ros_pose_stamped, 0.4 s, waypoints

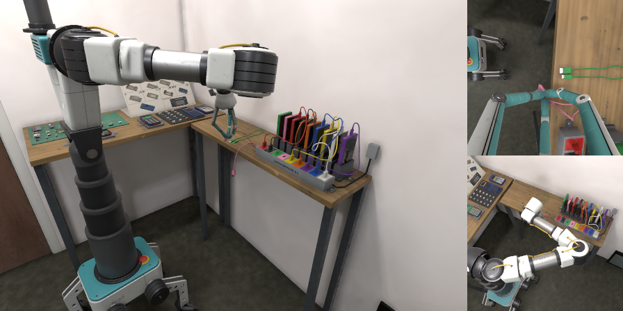R 500 -151 917, 18 13 -97, 87 -48 10, 0, tips 0 -8 198, 5 0 201, -4 2 200. Base. Camera -151 -924 1358, 58 66 -47, 75 -66 0
pose: {position: {x: 0.4998, y: -0.1506, z: 0.9175}, orientation: {x: -0.853, y: -0.508, z: -0.114, w: 0.010}}
gripper: {position: 0.0000}
thumb: {thumb_x: 0.0000, thumb_y: -0.0077, thumb_z: 0.1984}
index: {index_x: 0.0050, index_y: 0.0004, index_z: 0.2008}
middle: {middle_x: -0.0042, middle_y: 0.0023, middle_z: 0.2001}
base: {forward: 0.0000, left: 0.0000, turn_left: 0.000}

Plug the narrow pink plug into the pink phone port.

pose: {position: {x: 0.5001, y: -0.1505, z: 0.9165}, orientation: {x: -0.853, y: -0.508, z: -0.114, w: 0.010}}
gripper: {position: 0.0047}
thumb: {thumb_x: 0.0000, thumb_y: -0.0009, thumb_z: 0.1961}
index: {index_x: -0.0112, index_y: -0.0067, index_z: 0.1936}
middle: {middle_x: 0.0098, middle_y: -0.0059, middle_z: 0.1939}
base: {forward: -0.0001, left: 0.0000, turn_left: 0.000}
